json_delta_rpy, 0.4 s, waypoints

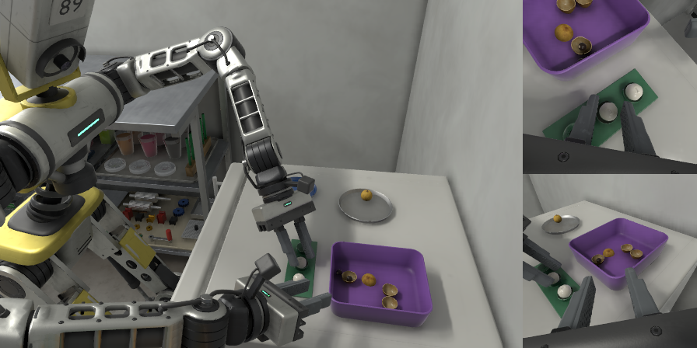R 611 -197 935, 59 72 -37, 80 -57 16, 38. L 571 -69 882, 45 -43 -79, -69 -73 0, 28. Base. Camera 651 -635 1467, -22 80 -56, 97 24 -3

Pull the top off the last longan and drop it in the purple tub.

{"right": {"position": {"x": 0.0, "y": 0.0, "z": 0.1}, "rotation": {"roll": -0.5, "pitch": 0.2, "yaw": 0.4}}, "left": {"position": {"x": 16.5, "y": 41.7, "z": 37.3}, "rotation": {"roll": -0.1, "pitch": 0.0, "yaw": 0.5}, "grip": 0.33}, "base": {"forward": 0.3, "left": -0.1, "turn_left": 0.0}}
